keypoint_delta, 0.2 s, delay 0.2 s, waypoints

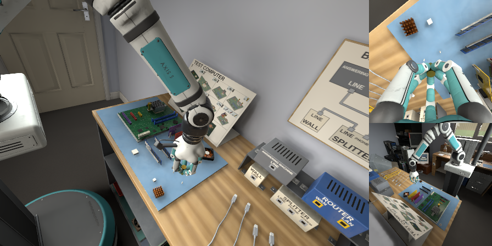R 82 502 371, 0 100 0, 70 0 71, 14, tips 0 -14 146, 14 -4 146, 9 13 146, -9 13 146, -13 -4 147. Base. Camera 581, 11 62 77, 99 -17 0

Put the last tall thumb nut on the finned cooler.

R467455639527500505472500496t500506496i489503494m493491494r507490494l512503493 B500500500
